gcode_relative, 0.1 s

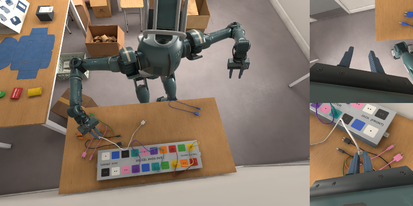R 331 -528 104, 63 23 -74, 44 -89 9, 11. L 315 398 257, 35 13 -93, -52 -79 -31, 42. Base. Camera 621 -312 1045, -36 19 -91, 37 93 4

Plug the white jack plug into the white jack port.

T1 G91 G1 X20.1 Y3.3 Z4.1 A2.6 B-2.3 C-0.7 S0.5
